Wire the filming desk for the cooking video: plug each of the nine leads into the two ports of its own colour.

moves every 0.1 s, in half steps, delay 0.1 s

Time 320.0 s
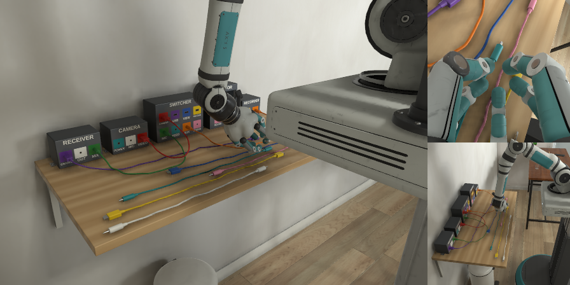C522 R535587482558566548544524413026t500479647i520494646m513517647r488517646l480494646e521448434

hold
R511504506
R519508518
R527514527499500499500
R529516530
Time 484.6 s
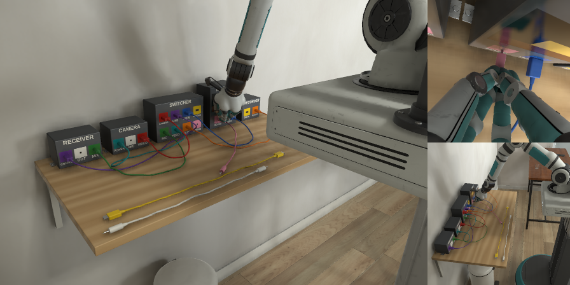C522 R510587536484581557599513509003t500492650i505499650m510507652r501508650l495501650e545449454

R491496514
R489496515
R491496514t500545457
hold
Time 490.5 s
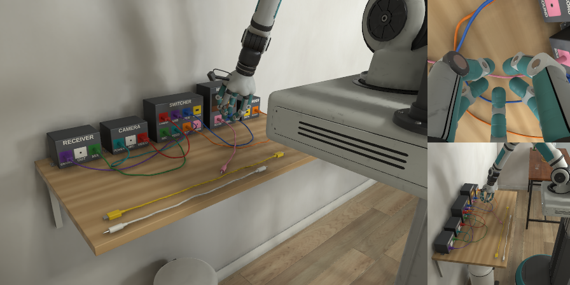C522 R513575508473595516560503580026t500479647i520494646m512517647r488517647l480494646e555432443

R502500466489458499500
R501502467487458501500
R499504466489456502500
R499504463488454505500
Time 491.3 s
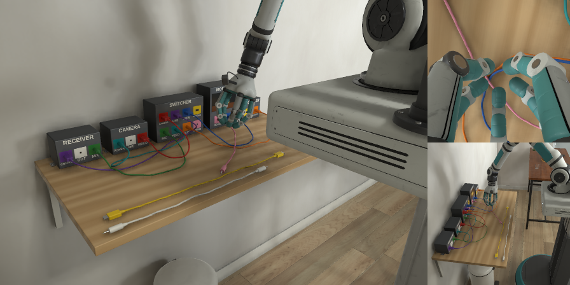C522 R513577492469593480496519598026t500479647i520494646m512517647r488517647l480494646e555436447

R498506467487458512500
R498508467488458513500
R498510464488458516500
R498510464486458518500
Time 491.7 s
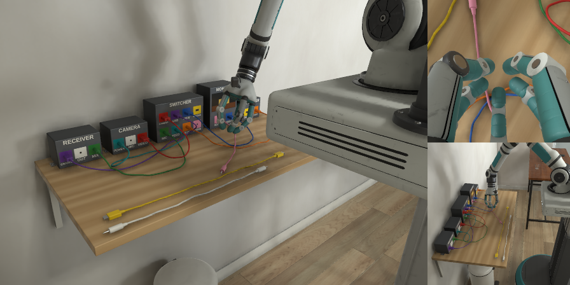C522 R512578485470588462464526590026t500479647i520494646m512517647r488517647l480494646e554441451

R498510467486460518500
R498510470488462519500
R498512467486464520500
R498516467485464522500
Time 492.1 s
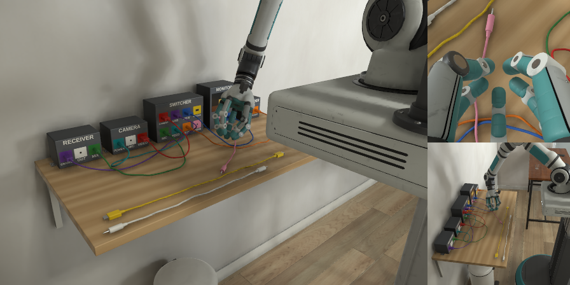C522 R511581477472579445436527572026t500479647i520494646m512517647r488517647l480494646e552447456

R496518469486466520500
R498520470486470518500
R497518473489478512500
R498516480492488509500
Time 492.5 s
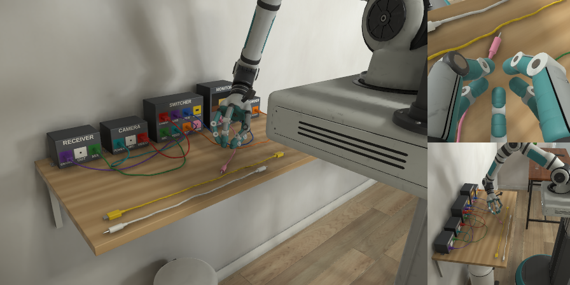C522 R511585470477568431417524551026t500479647i520494646m512517647r488517647l480494646e548456460

R499512487496494504500
R501508492
hold
R501500499500500500500
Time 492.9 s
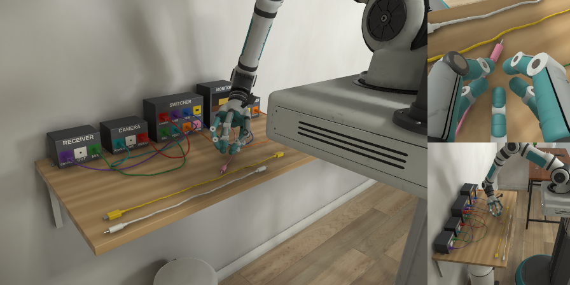C522 R510587468478566428415523547026t500479647i520494646m512517647r488517647l480494646e547460462

R501498499
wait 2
R501504489
R500508476
R498514464
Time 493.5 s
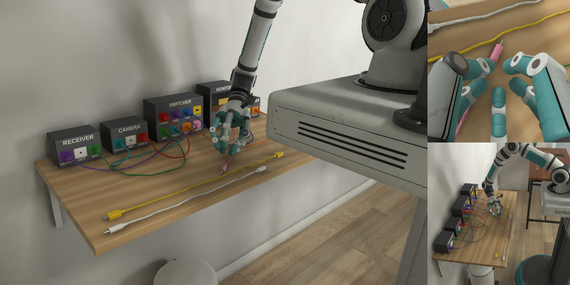C522 R510587467479566428415523546026t500479647i520494646m512517647r488517647l480494646e546461462

R497516460
R498520467
R498518483
R502516493
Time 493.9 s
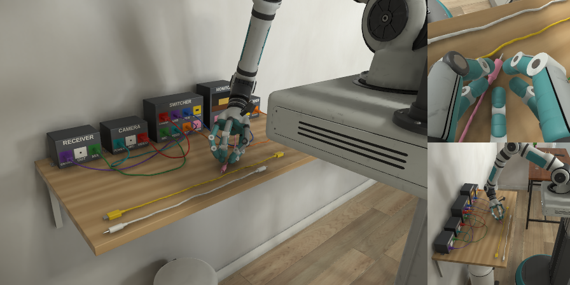C522 R509591460479566428415523547026t500479647i520494646m512517647r488517647l480494646e544461461

R501512499t500502500i499500500m499498500r501499500l501500500
R501508499t500505500i496501500m497496500r503496500l504501500
R502508496m497496500
R502508496t500505500i495501500m497495500r501496500l503503501
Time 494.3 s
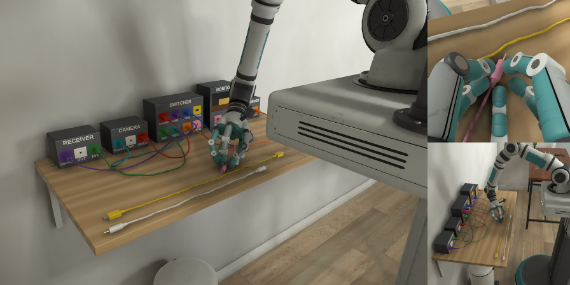C522 R509594459479566428415523547022t500481647i519494646m511516647r490516646l483493646e544462462

R502506496t500505500i495501500m497495500r501496501l502503501
R502506496t500505500i495501500m497495500r501496501l502503501
R502506496t500505500i495502500m496495500r501496501l503503501
R502506496t500506500i495502500m496495499r501495500l503503501
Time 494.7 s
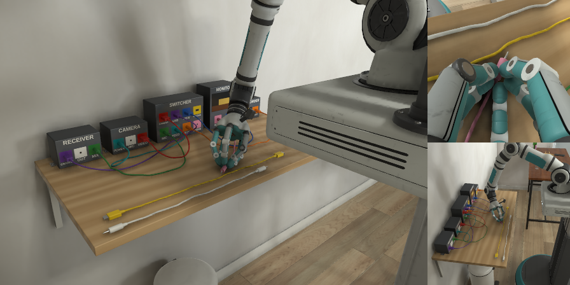C522 R509595459479566428415523547010t500487647i514495647m508511647r494511647l488494646e544463462

R502506496t500506499i495502499m494494500r502494499l504504500
Rt500508499i493502500m493493501r502493502l505504501
R500506494t500509498i492503501m493492499r502492501l506505502
Rt500510498i491503500m492491497r503491499l507505500
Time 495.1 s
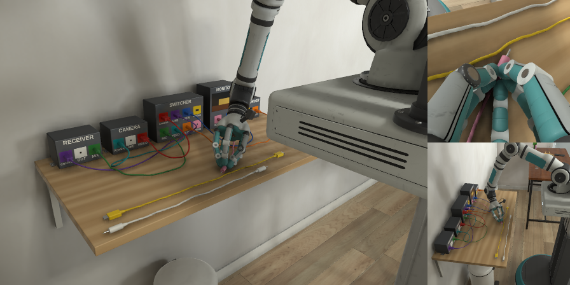C522 R510595459479566428415523547007t500488649i511496648m508509651r496509649l491494648e544464462

Rt500512497i489504497m491491495r503491497l508505498
Rt500513496i491504496m492493496r502492497l506504497
Rt500522487i477509487m482480486r511480488l520509488
R499504496t500536474i457516467m470463466r523463468l540516468
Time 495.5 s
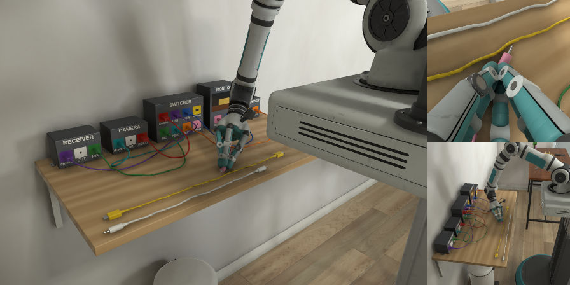C522 R509595459479565428415523546005t500488652i509495652m509507652r498508651l494496651e544464462

R497496497t500546461i445519444m463453442r531453445l552520445
R497488497t500542465i447518448m464455446r529456449l549516450
R497480500t500541465i448518447m463455445r528455448l549515449
R500474503t500542465i447518446m462454444r528454447l550515448
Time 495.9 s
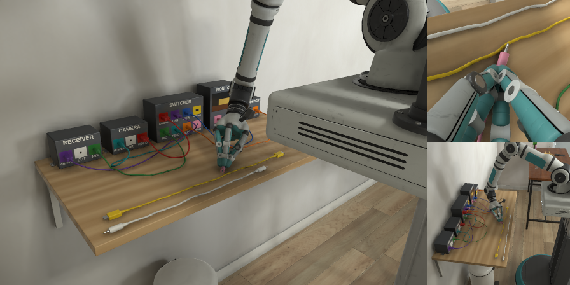C522 R509594459479566428415523546001t500492650i507497651m509506652r500507650l496500649e543463462

R500472503t500542464i447518444m462454442r529453445l550515446
R498472504t500543463i446518442m462453440r529453443l551515444
R498476504t500543462i446518441m461453438r529452442l552515443
Rt500544461i445518439m460453436r529452440l552515441
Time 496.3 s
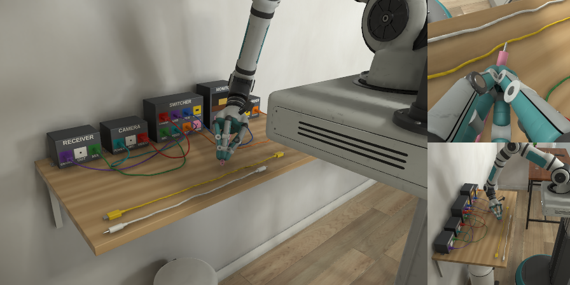C522 R508589460479566428415523547002t500492650i507497651m510506652r501508650l496500649e544459460

R501494499t500544460i445518438m459453435r529451439l552515440
R501498499t500545459i444519436m459452433r529451437l553515438
Rt500545458i444519434m459452431r529450435l553515436
Rt500546457i444519433m459452430r529450434l554515435
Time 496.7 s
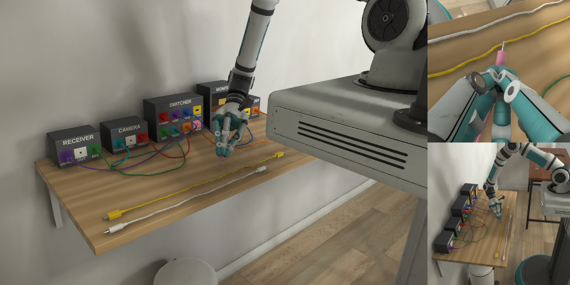C522 R508587460479566428415523547002t500492650i506497651m510506652r502508650l496500649e544458459

Ri444519432m458452429r529450433
hold
hold
hold
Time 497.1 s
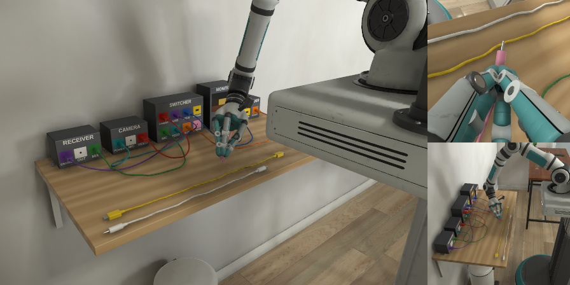C522 R508587460479566428415523546002t500492650i506497651m510505652r502507650l497500649e544458459

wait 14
R510494505500504500500
R516488512501508501500
R524482521503516500500
R528480526501522499500
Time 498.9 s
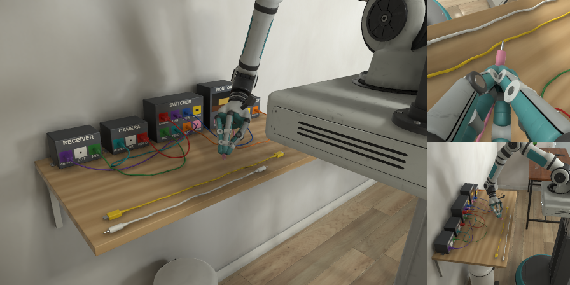C522 R510586462475566429417523550002t500492650i506497651m510505652r502507650l497500649e546457460

R531478532500532497500
R531480534500540497500
R526482533499546496500
R521486527498546494500
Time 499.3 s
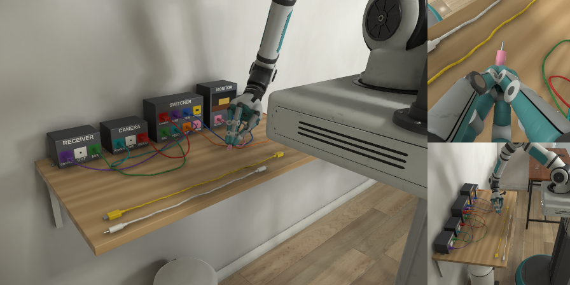C522 R515582470459567438433524570002t500492650i506497651m510505652r502507650l497500649e555452460

R517488525498544494500
R513490523498542494500
R511490522496544493500
R511492522495544494500
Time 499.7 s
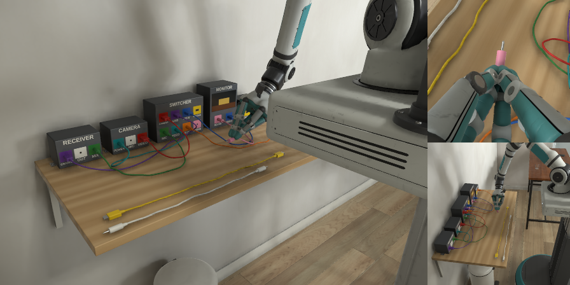C522 R518580476444568453461529587002t500492650i506497651m510505652r502507650l497500649e563447459

R509492522495542494500
R507494520495542494500
R506494522493542493500
R504494523493544493500
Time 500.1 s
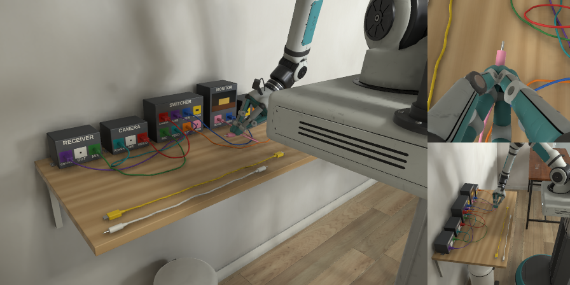C522 R519578482435569470492534594002t500492650i506497651m510505652r502507650l497500649e567443457

R503496524492544494500
R501496523491544492500
R500498524491544492500
R497498524491544492500
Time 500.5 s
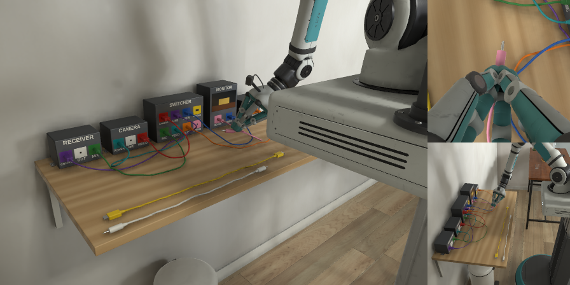C522 R519578488432572487525540588002t500492650i506497651m511505652r502507650l497500649e569440455

R494498524491544492500
R494498524491544492500
R493500525490544495500
R491502526490544495500
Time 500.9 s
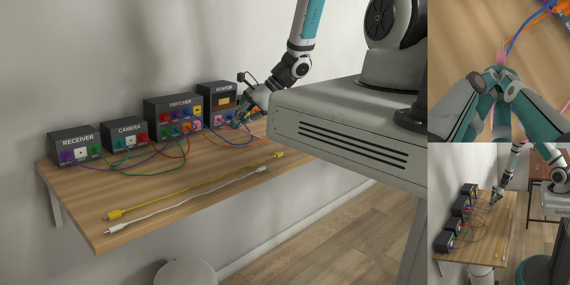C522 R518578494435576504555544572002t500492650i506497651m511505652r502508650l497500649e567437452

R487502528490542495500
R487502528490542495500
R483504529489542497500
R478506530489544497500
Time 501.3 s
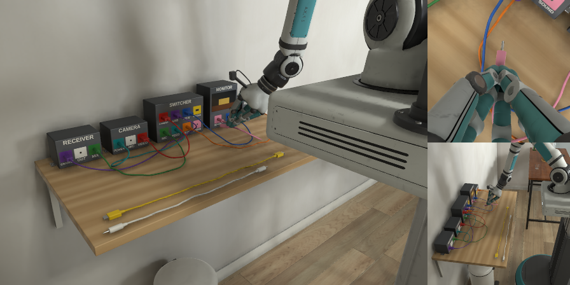C522 R515579501441579518576546547002t500492650i506497651m511505652r502508650l497500649e563436450

R475508533490544498500
R471510534489540499500
R464514535490538501500
R458514537493536501500
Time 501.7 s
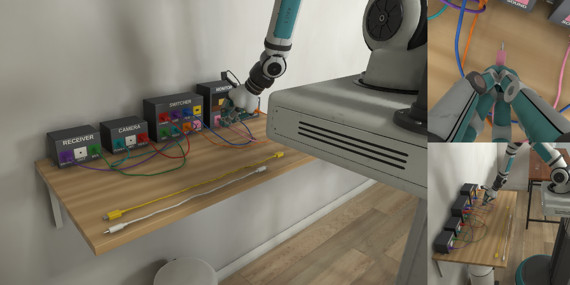C522 R509582508449582528586548517002t500492650i506497651m511505652r502508650l497500649e557438450

R455514534496528501500
R457514530497516503500
R466512522500508503500
R478506517501502501500
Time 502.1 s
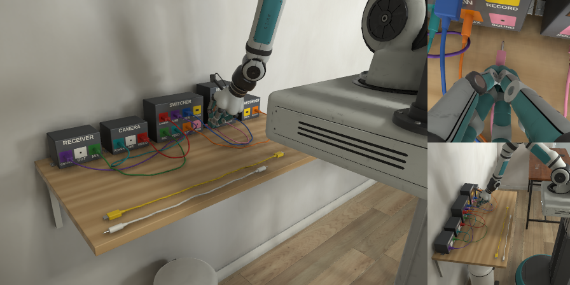C522 R500586516454582533587549499002t500492650i506497651m511505652r502508650l497500649e550443452

R487502509
R493500504503498500500
hold
hold
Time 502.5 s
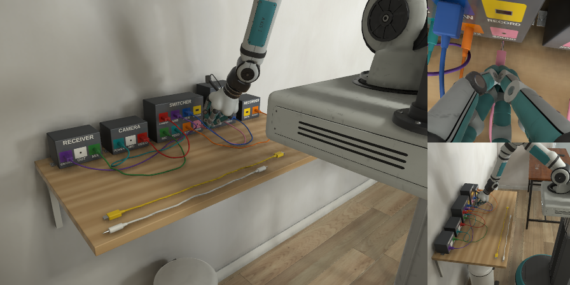C522 R496587517454582534587549500003t500492650i506497651m511505652r502508650l497500649e547446453

hold
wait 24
R500500500
R499500501499502501500
R497498503499504501500
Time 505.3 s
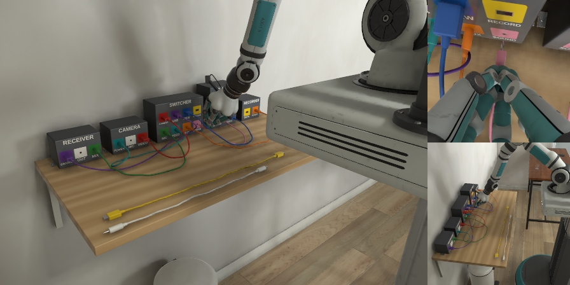C522 R496587518454582534587549500003t500492650i506497651m511505652r502508650l497500649e547446453

R496498504500504500500
R496498504
R497498503500502500500
hold
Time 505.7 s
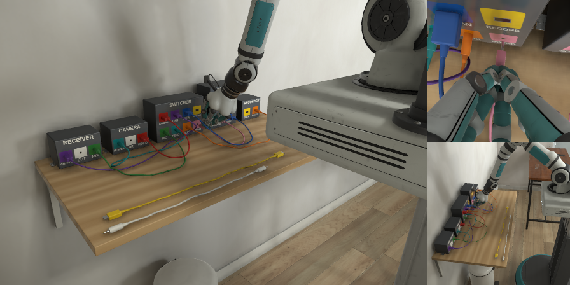C522 R495587519454582535587549498003t500492650i506497651m511505652r502508650l497500649e546446453

hold
hold
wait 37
R501498499501500499500
R500498500
